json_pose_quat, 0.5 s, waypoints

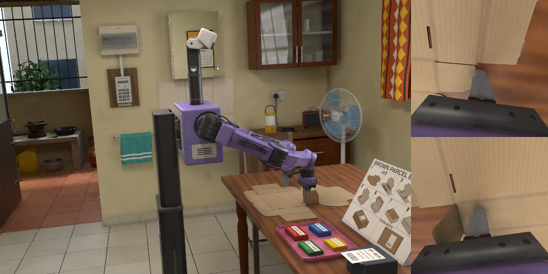R 556 -36 770, -4 0 -100, -7 100 0, 0. L 554 245 768, -4 6 -100, 7 100 6, 0. Base. Camera -241 -1903 1476, 16 97 -18, 98 -18 -6
{"right": {"position": [0.556, -0.036, 0.770], "rotation": [0.020, 0.034, -0.999, 0.000], "gripper": 0.000}, "left": {"position": [0.554, 0.245, 0.768], "rotation": [0.022, -0.032, -0.999, -0.031], "gripper": 0.000}, "base": [0.000, 0.000, 0.000]}

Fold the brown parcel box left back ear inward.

{"right": {"position": [0.556, -0.037, 0.760], "rotation": [0.027, 0.033, -0.999, 0.000]}, "left": {"position": [0.556, 0.233, 0.799], "rotation": [0.030, -0.033, -0.998, 0.037]}}
